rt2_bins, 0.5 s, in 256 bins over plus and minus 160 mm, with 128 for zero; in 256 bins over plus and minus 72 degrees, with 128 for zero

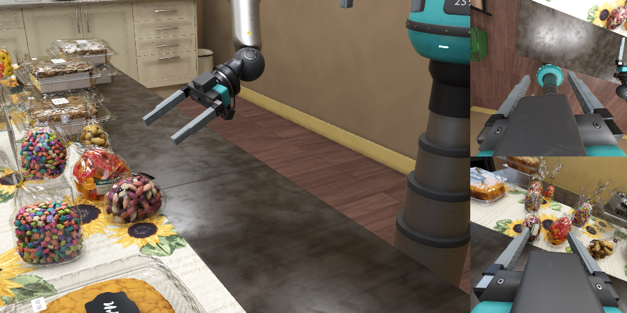R 428 -402 132, 90 -19 -40, -14 -98 16, 80. L 400 -21 377, 0 0 -100, 0 -100 0, 80. Camera 986 216 422, -72 -58 -39, -62 78 0

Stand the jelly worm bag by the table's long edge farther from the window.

0 112 104 119 140 125 108 0 128 128 128 128 128 128 0
